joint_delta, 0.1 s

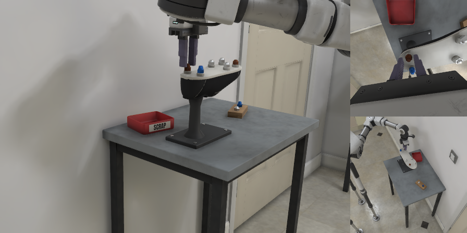R joints -30 99 80 110 78 95 122, 651 -203 222, 0 -1 -100, -40 -92 1, 27. Torso joints 616. Base. Camera 369 862 392, 27 -92 -28, -96 -29 3

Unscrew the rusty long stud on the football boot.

R499493510505510493498500 B500500500
